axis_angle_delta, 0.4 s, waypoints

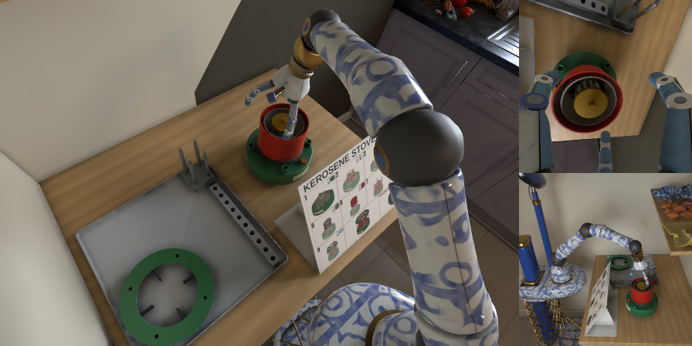R 651 -138 1084, 23 15 -96, 93 -31 18, 137, tips 0 -79 147, 66 38 147, -65 37 147. Base. Camera 264 264 1636, 39 -37 -84, -62 -78 5

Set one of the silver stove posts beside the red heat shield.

position: 1.1 4.0 0.1; rotation: -0.54 0.38 0.75 4.4; gripper: 10.8; thumb: 0.0 1.2 0.0; index: -1.5 -0.9 0.0; middle: 1.6 -0.9 0.0
base: 0.0 0.0 0.0
